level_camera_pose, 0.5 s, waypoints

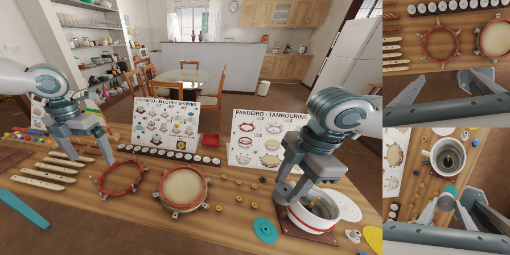R 278 373 237, 1 100 0, 1 0 -100, 50. L -337 346 331, 0 100 0, 99 0 -15, 128. Base. Camera 582, 0 55 83, 100 0 0
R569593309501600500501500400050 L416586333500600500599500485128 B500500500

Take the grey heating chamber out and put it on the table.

R544613307500600500501500400040 L415587333500600500599500485128
